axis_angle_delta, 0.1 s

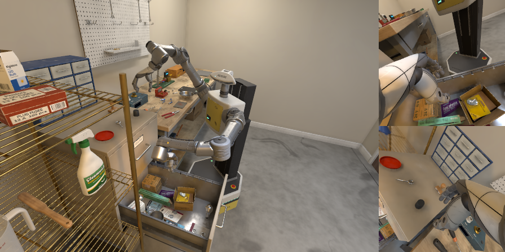R 652 -29 1187, 1 0 -100, 94 -34 1, 58, tips 13 14 134, 25 88 136, 6 88 136, -12 88 131. L 537 230 732, -23 9 -97, 55 83 -5, 55, tips 13 -15 134, 24 -87 135, 6 -87 135, -11 -87 132. Camera 886 1086 1578, -40 -77 -49, -90 42 6

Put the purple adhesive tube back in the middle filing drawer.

right position: 0.0 0.0 0.0; gripper: 5.8; thumb: 0.0 0.0 0.0; index: 0.0 0.0 0.0; middle: 0.0 0.0 0.0; ring: 0.0 0.0 0.0
left position: 0.0 0.0 0.4; rotation: 0.06 1.00 -0.08 0.4; gripper: 5.6; thumb: 0.0 0.0 0.0; index: 0.0 0.0 0.0; ring: 0.0 0.0 0.0
